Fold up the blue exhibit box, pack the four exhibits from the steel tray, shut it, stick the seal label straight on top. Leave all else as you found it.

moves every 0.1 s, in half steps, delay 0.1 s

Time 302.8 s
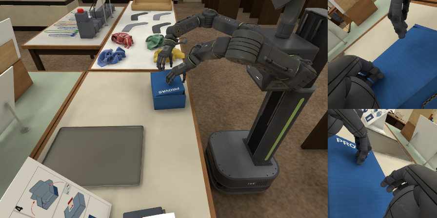C541 R503631495506598479440486421070t513498605i518581605m503581605r489581602l477581589e569587573 L515637467498600507600502507068t513499605i517421605m503417605r490419602l477418589e562563399

L501516499502500473500i501499500m500507501e493514504
L501512499502500479500
L501508499502500484500
L501504499502500490500i500499500
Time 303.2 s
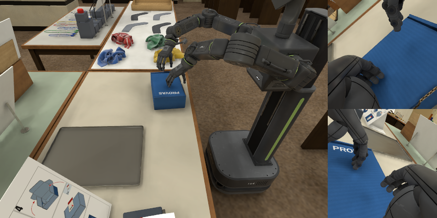C541 R503631495506598479440486421070t513498605i518581605m503581605r489581602l477581589e569587573 L515638467510599508599489507069t513502605i518420605m503421605r490419602l477418589e561565399

hold
hold
hold
R503470494501510504500 L504472493t500497500i500503500m500505501r500502500
R506442492503522509500 L509442483500502500500t500492500i500509500m500509501r500508500l500505502
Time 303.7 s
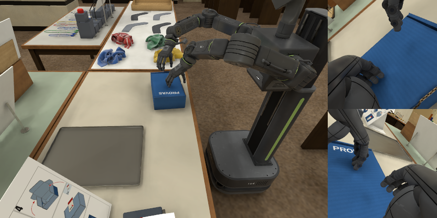C541 R503631495506598479440486421070t513498605i518581605m503581605r489581602l477581589e569586573 L515638467512599508599487507069t513502605i518419605m503421605r490419602l477418589e561565399

R510432485505542514500 L520430445501510504500t500488500i500512500m500512500r500512500l500508503
R517442478505556520500 L535440400501518507500t500489500i500512500m500512500r500511500l500508502e553474391
R520458472505566523500 L547462367504522507500t500489500i500512500m500512500r500512500l500510501e571490357
R522466468504570524500 L550474350504526507500t500490500i500512500m500511500r500512500l500513500e588506344
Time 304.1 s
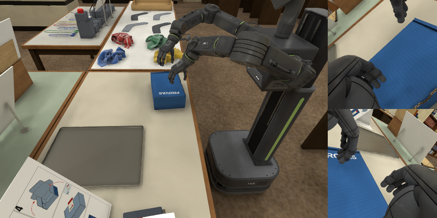C541 R504622494493598482425483436070t513498605i518581605m503581605r489581602l477581589e573575573 L519629458510599508599489501044t513490605i518432605m503435606r490431602l477426592e569560384

R521472469504572527500 L553482347503526506500t500490500i500510500m500506500r500511500l500512500e603524341
R516472471504568527500 L553482347501528507500t500491500i500505500m500504500r500505500l500510500e615540348
R510478479501550521500 L554484346501526507500t500497500i500503500r500503500e629554357
L554484346501528507500t500501500i500501500
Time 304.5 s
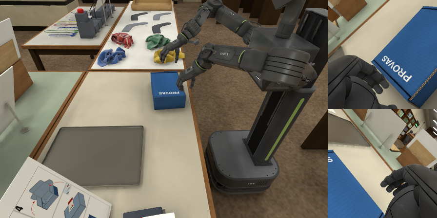C541 R507618489474596491409473468070t513498605i518581605m503581605r489581602l477581589e571569568 L527626434507599508599494486023t513479605i518443605m503443606r490442602l477440592e587565359

R503494494500512506500 L556484347501528507500t500496499i500504499m500502499e646600383
R503498500 L556484347501528507500t500498500i500501500m500501500
L554484346501526507500t500496499i500502499m500501499
L553486353501526507500t500499500i500499500
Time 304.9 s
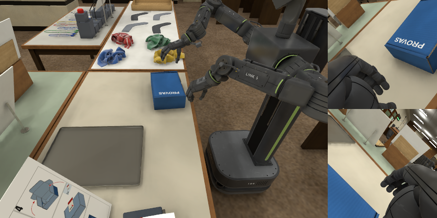C541 R507617488470595493408469476070t513498605i518581605m503581605r489581602l477581589e570568567 L535623409504600509596499471019t513477604i518446605m503445605r490443602l477442592e611582342

L539490393t499500500
Lt500501501m500499501
R500500503 L508498479497504500500m500499501
L502498496
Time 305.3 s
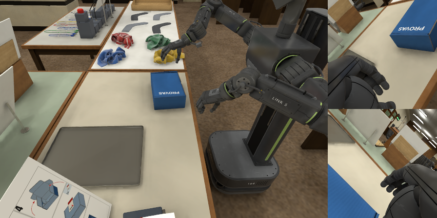C541 R507616488470595493408469476070t513498605i518581605m503581605r489581602l477581589e570568567 L541622393502600510593502462019t512477605i518445605m503445605r490443602l477442592e623592339

hold
hold
hold
Rt500498500i501502500m501502500r500494500l500499500
Rt500495499i501505499m501505500r500472493l501483504
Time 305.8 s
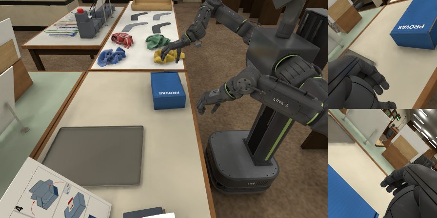C541 R507617488470595493408469476070t513498605i518581605m503581605r489581602l477581589e570568567 L541622392502600509592501462020t513477605i518445605m503444606r490443602l477442592e623592339

Rt500493499i502505500m502507500r501456474l504460494
Rt500493499i501504500m501507500r502462459l506453472
Ri501504499m501505500r502480462l504470461
Rr501495479l501491469
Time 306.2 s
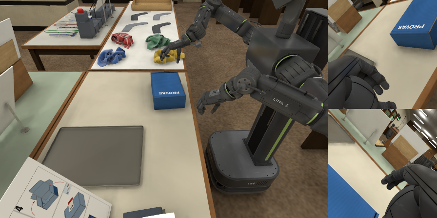C541 R507617488470595493408469476081t512491604i519587605m505588605r491535570l482535575e570568567 L541622392503600509592501462020t513477605i518445605m503444606r490443602l477442592e623592339

Rr501500492l500500486
Rl500500494
Rr500500498l500500496 B500502500
B499507500
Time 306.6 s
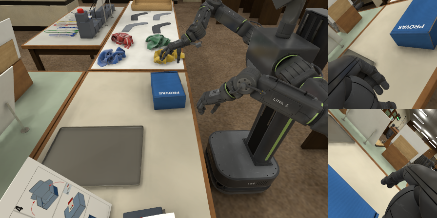C541 R507617488470595493408469476081t512490603i519586605m505590605r492534556l482532552e570568566 L541622392503600509592501462020t513477605i518445605m503444606r490443602l477442592e623592339

B497515499
B495523499
B494531499
B493538499
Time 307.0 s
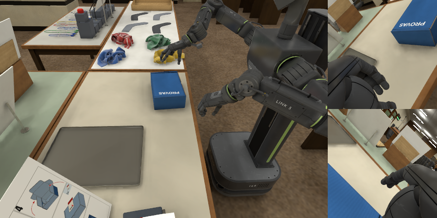C541 R508617482470595493408469476081t512490603i519586605m505590605r492533556l482533550e572568558 L542622386503600508592501462020t513477605i518445605m503444606r490443602l477442592e625592330

B492544498
B490550498
B489556498
B488562498
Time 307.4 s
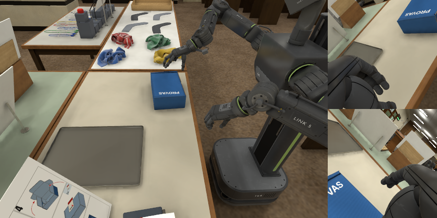C541 R514617460470595493408469477081t512490603i519586605m505590605r492533556l482533550e578568538 L547622364503600508592501461020t513477605i518445605m503444606r490443602l477442592e629592310

B488565498
B487568498
B487570498
B486572497
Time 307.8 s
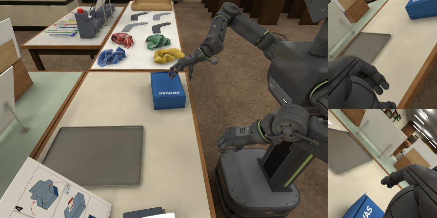C541 R520617433470595493408469477081t512490603i519586605m505590605r492533556l482533550e584568510 L553622336503600508592501461020t513477605i518445605m503444606r490443602l477442592e634592282

B486572497
B486571497
B487570498
B488567498
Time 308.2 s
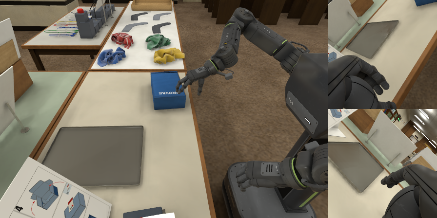C541 R526617408470595494407469478081t512490603i519586605m505590605r492533556l482533550e592568481 L558622311503600509592501460020t513477605i518445605m503444606r490443602l477442592e639592252

B488564498
B488560498
B489555498
B491549498
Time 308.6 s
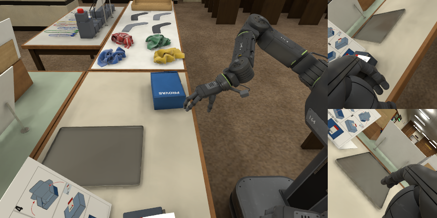C541 R531617382470595494407469478081t512490603i519586605m505590605r492533556l482533550e597568456 L563622285503600509591501459020t513477605i518445605m503444606r490443602l477442592e644592227

B492543498
B493536499
B495528499
B496520499
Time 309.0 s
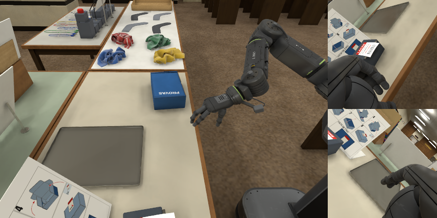C541 R535617364470595494407469479081t512490603i519586605m505590605r492533556l482533550e601568441 L566622267503600509591501459020t513477605i518445605m503444606r490443602l477442592e646592212

B498513499
hold
hold
hold
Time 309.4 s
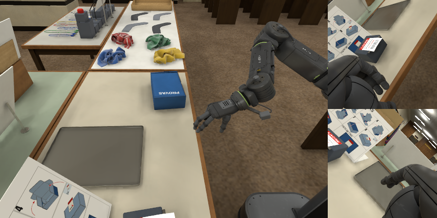C541 R536617361470595494407469479081t512490603i519586605m505590605r492533556l482533550e602568438 L567622264503600508591501459020t513477605i518445605m503444606r490443602l477442592e647592208

hold
hold
hold
hold
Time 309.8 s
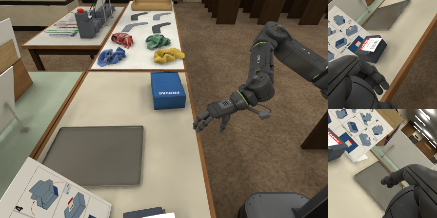C541 R536617362470595494407469479081t512490603i519586605m505590605r492533556l482533550e602568438 L567622264503600508591501459020t513477605i518445605m503444606r490443602l477442592e647592208

hold
R491502445498502507500t500508501i500498500m500497500
R481506388498504513500t500513501i500493500m500491500e430498404
R473508338497504517500t500515501i501491500m500488500e410498356
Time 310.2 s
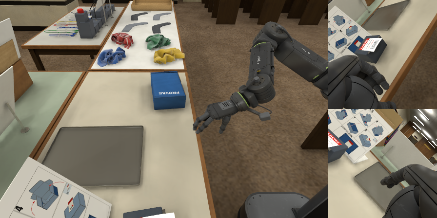C541 R534617355467594494408467480076t513496604i519582606m505586605r492533556l482533550e597568432 L567621265503600508591501459020t513477605i518445605m503444606r490443602l477442592e647592208

R470510321495504518500t500512500m500488500e415504338
R470510315494506520500t500513500i500492499m500488500e426514327
R472510317494506522500t500513500i500490499m500488500e440524322
R470514321494506525500t500508500i500489500m500488500e456538321
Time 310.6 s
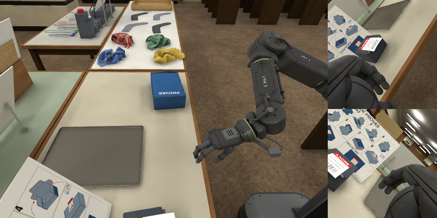C541 R529619326458591493411458484046t513512605i520571605m505571605r492533556l482533550e585569405 L567622264503600508591501459020t513477605i518445605m503444606r490443602l477442592e647592208

R469524331494504528500t500505500i500490500m500490500e473548327
R462550368492502538500t500503500i500495500m500495500e478582361
R460572411492502544500t500499500i500499500m500499500e480618403
R470566457493500537500t501508499i500496499m500496499r500500499
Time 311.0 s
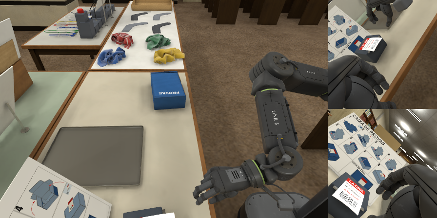C541 R522625303443582492419443487033t513517605i520563605m505562605r492533556l482533550e580580381 L567622264503600508591501459020t513477605i518445605m503444606r490443602l477442592e647592208

Rt500501500i500498500m500498500r500501500
R496516496t500506499i500497499m500497499
Rt500498500i500500501m500501500
R503500500499500501500t500498500
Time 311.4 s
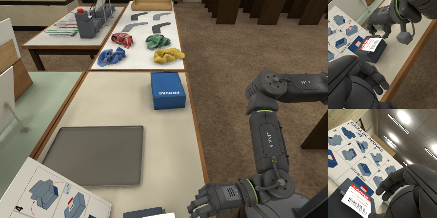C541 R520630300436576490425435488026t513521604i520560605m505560605r492534555l482533550e579588379 L567622264503600508591501459020t513477605i518445605m503444606r490443602l477442592e647592208

Rm500501501
R494512500498500504500r500499500e499524499
R482534498498500513500e497562497
R469554496497498520500e499594490
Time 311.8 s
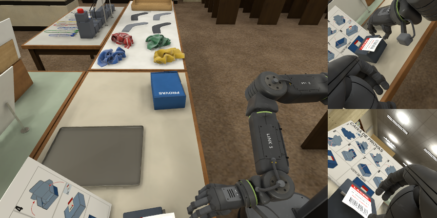C541 R519632300434575490426433488030t513519604i520560606m505561605r492534556l482533550e579591379 L567622264503600508591501459020t513477605i518445605m503444606r490443602l477442592e647592208

R459564495495498521500e504608490
R456556495497498517500e509600486
R456540495497500511500e513584485
R456524495e513562479
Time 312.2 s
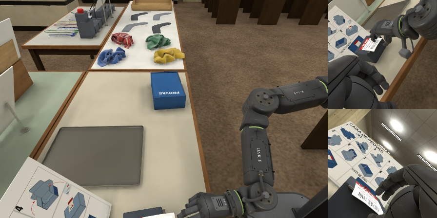C541 R511641298428568488433427489030t513518604i520560606m505561605r492533555l482533550e580607377 L567622264503600508591501459020t513477605i518445605m503444606r490443602l477442592e647592208

R455516496e513548476
R462510498e512536478
hold
hold
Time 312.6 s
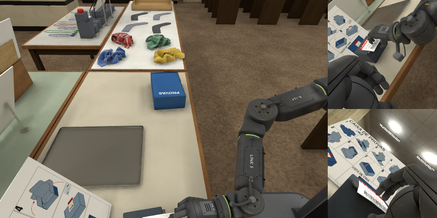C541 R505643297427567488434426490030t513518604i520560606m505561605r492533555l482533550e582613374 L567622264503600508591501459020t513477605i518445605m503444606r490443602l477442592e647592208

hold
hold
Rt500502501i500495500m500497500
Rt500504501i500493500m500495500
Rt500505500i500493499m500494499
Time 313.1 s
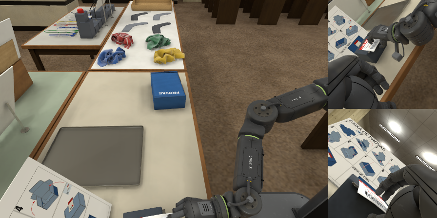C541 R504643297427567488434426490027t513519605i520558606m505559606r492533555l482533550e582614374 L567622264503600508591501459020t513477605i518445605m503444606r490443602l477442592e647592208

Rt500506500i500493500m500494500
Rt500506500i500493500m500495500
Rt500505500m500495500
Rt500506500m500495500
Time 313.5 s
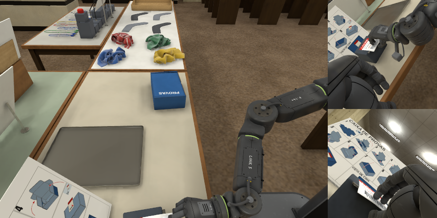C541 R504643297427567488434426490013t513526605i520550606m505552605r492533555l482533550e582614374 L567622264503600508591501459020t513477605i518445605m503444606r490443602l477442592e647592208

Rt500506500i500499499m500495500
Rt500506500m500499500
Rt500506499m500500499
Rt500503499i499498500m500498499
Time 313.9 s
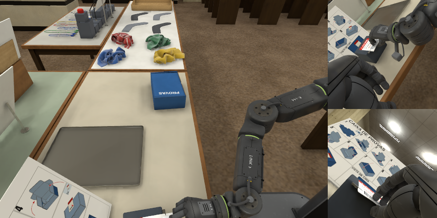C541 R504643297427567488434426490005t513532605i520549605m505550606r492533555l482533550e582614374 L567622264503600508591501459020t513477605i518445605m503444606r490443602l477442592e647592208

Rt500507497i499495499m500495498r500501499
Rm500494498r500500498l501501498
Ri499495498r500500497l501500498
Rt500504499i499495498
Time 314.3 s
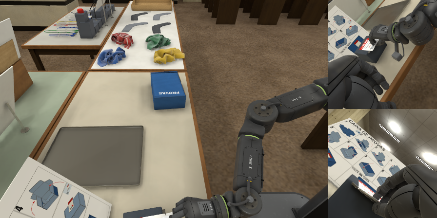C541 R504643297426567488434425490000t513537603i520549606m505549605r492534554l482533549e582613374 L567622264503600508591501459020t513477605i518445605m503444606r490443602l477442592e647592208

Rt500504499i499494498m500494498r500500498l500500498
Rt500506498r500500498
Rt501507497i499493497m499493497r500500498l500500498
Rt501508497r500500498l500500498
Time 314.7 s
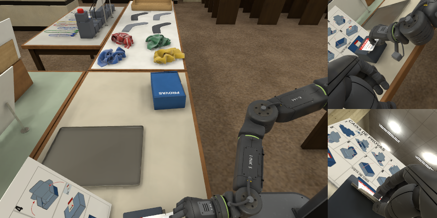C541 R504643297426567488434425490000t513537603i520548606m506549605r492534552l482533547e582613374 L567622264503600508591501459020t513477605i518445605m503444606r490443602l477442592e647592208

R501498501t501509496i498492497m499492496r500500498
R501492501l500501498
R501486501r500501498e501506501
R500480500e503508503
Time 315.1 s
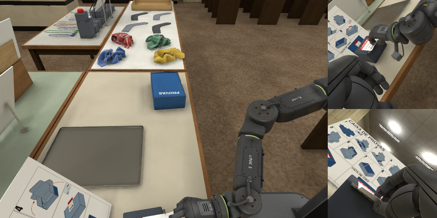C541 R504642297427567488434426490000t513538603i520548605m505548605r492533549l482534544e582613374 L567622264503600508591501459020t513477605i518445605m503444606r490443602l477442592e647592208

R499472501l500501499e501510501
R497464500r500501499e503510500
R496458501e500502500
R496454501e499494499
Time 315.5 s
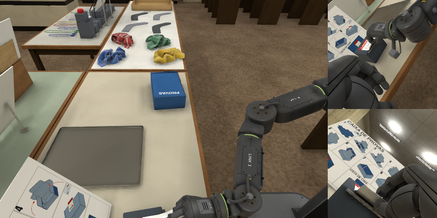C541 R503639297427567488434426490000t513537603i520546605m505547605r492535548l482535543e582615374 L567622264503600508591501459020t513477605i518445605m503444606r490443602l477442592e647592208

R496440501
R499418501t501513495i499496499m500496499r499501499
R501396501t501516493i500498500m500499500e489444503
R500390500t501514495i499496499m500497499e490438501
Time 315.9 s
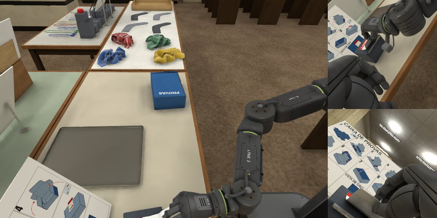C541 R501630297427567488434426490000t514535604i519544604m505544604r492535547l482535543e581610375 L567622264503600508591501459020t513477605i518445605m503444606r490443602l477442592e647592208

R494394500i499494497m500495498e493438498
R492396500t500511496i499492497e494438494
R494414500m499494497e497450494
R499442501e500470497
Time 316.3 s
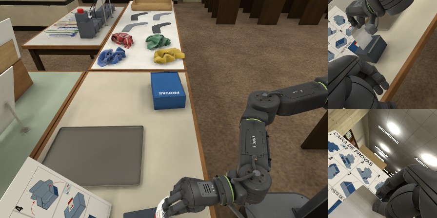C541 R500613297427567488434426490000t514536604i520545605m506545604r491536547l482535543e580600375 L567622264503600509591501459020t513477605i518445605m503444606r490443602l477442592e647592208

hold
hold
hold
hold
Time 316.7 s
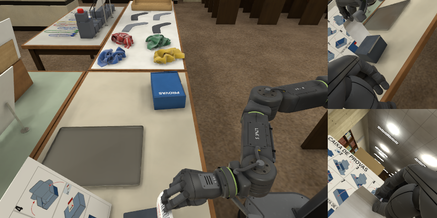C541 R500608297427567488434426490000t513536604i520544605m504544604r491536547l482535543e580599374 L567622264503600508591501459020t513477605i518445605m503444606r490443602l477442592e647592208

hold
B501495497
B503486493
R501498507500500500500 B506476487
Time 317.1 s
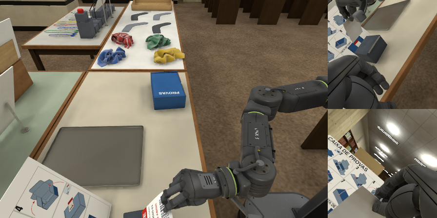C541 R500608298427567488434426490000t513536604i520544605m504544604r491536547l482535543e580599378 L566622265503600509591501458020t513477605i518445605m503444606r490443602l477442592e645592211

B508466482
B510457477
B512449473
B513442469
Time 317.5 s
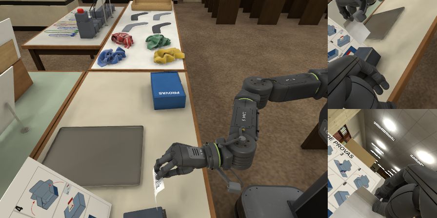C541 R494608324426567493433426494000t513536604i520544605m504544604r491536547l482535543e578599401 L559622288503600508588501453020t513477605i518445605m503444606r490443602l477442592e633592230

B514437467
Rt501512495 B514433465
B515431463
Ri498492496 B515431463
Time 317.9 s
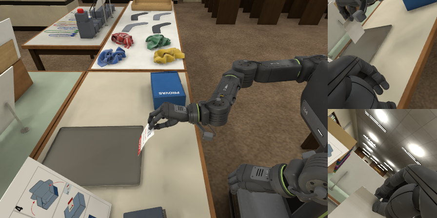C541 R488608368426567500433426500000t514536604i520544605m504544604r491536547l482535543e580599438 L549622326504600508583501445020t513477605i518445605m503444606r490443602l477442592e617592262

B515433464
B514435465
B513439467
B512445471
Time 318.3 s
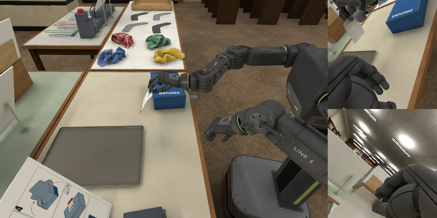C541 R487608415426567507433426507000t513536604i520544604m504544604r491536547l482535543e585599474 L542622367505600507577501436020t513477605i518445605m503444606r490443602l477442592e604592296

B510453475
B509462479
B507471484
B505480490
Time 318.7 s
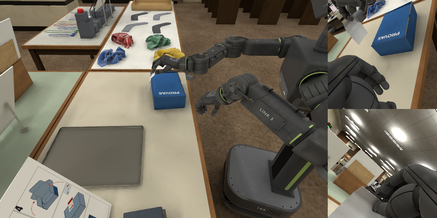C541 R489608447427567512434426512000t513536604i520544604m504544604r491536547l482535543e590599496 L541622395505600507572501431020t513477605i518445605m503444606r490443602l477442592e598592317

B502490495
hold
hold
R501498499
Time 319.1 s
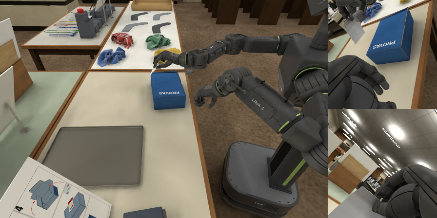C541 R489608453427567514434426512000t513536604i520544604m504544604r491536547l482535543e590599499 L541622400505600507572501430020t513477605i518445605m503444606r490443602l477442592e597592320

Rt502512496i497492497m500494497
hold
hold
hold
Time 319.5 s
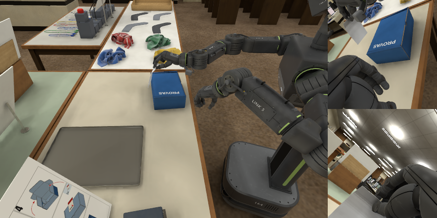C541 R489608453427567514434426513000t514536604i519544605m505544604r491536547l482535543e590599499 L541622400506600507572501430020t513477605i518445605m503444606r490443602l477442592e597592320

R512504524500488500500 L479498539499504499500
R520510550500478500500 L456500581497508497500
R528514573500468500500 L435500617494512497500
R528516581500466500500 L428502630496514498500
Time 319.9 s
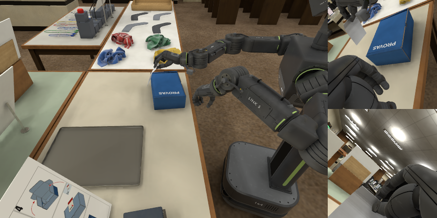C541 R491609457426567509434426508000t514536604i519544605m505544604r491536547l482535543e593600509 L537622406507600506570499428020t513477605i518445605m503444606r490443602l477442592e587584327

R529516580500464500500e544506610 L428500630496514498500e398430616
R529514571500464500500 L428500627497514500500e407444625
R524510551 L428498627497514500500e413458632
R516506531499484499500 L428500630497512500500e422476638
